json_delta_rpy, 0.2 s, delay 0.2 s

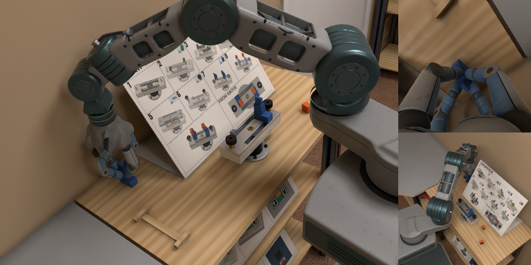R 588 307 43, 0 0 -100, 98 18 0, 16, tips 0 -17 157, 14 0 157, 0 18 157, -15 0 157. Base. Camera -123 581 722, 62 -46 -64, -68 -72 -14

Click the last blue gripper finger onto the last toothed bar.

{"arm": {"position": {"x": -6.7, "y": -2.0, "z": 15.7}, "rotation": {"roll": 0.0, "pitch": 0.0, "yaw": 6.0}, "grip": 0.01}}
